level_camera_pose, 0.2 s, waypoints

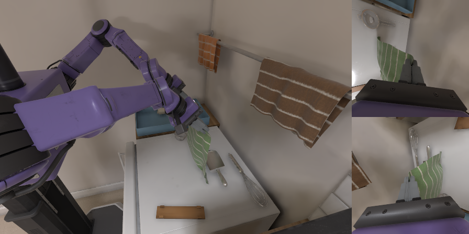R 87 347 433, 67 73 16, -71 69 -16, 3. L 44 347 625, 67 72 15, 71 -69 16, 6. Base. Camera 644, -1 57 82, 100 2 0
R522587358567573516429569484003 L511587406567572515571431516006 B500500500

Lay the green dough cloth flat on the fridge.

R518592358563576515426565483003 L507591405564576514574435517004
